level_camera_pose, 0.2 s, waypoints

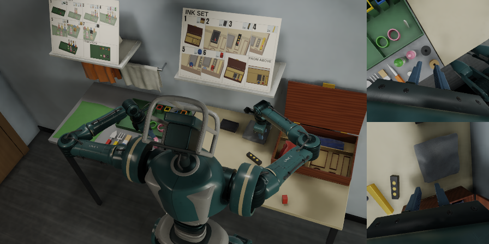R 178 1427 1126, 4 99 11, 48 -11 87, 34. L -354 1331 1114, 25 97 4, 37 -5 -93, 31. Base. Camera 1512, -11 75 65, 99 15 0
R544857531504599511548489587034 L411833529525597504537495407031 B500500500

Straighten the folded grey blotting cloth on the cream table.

R538860534504599512549488586034
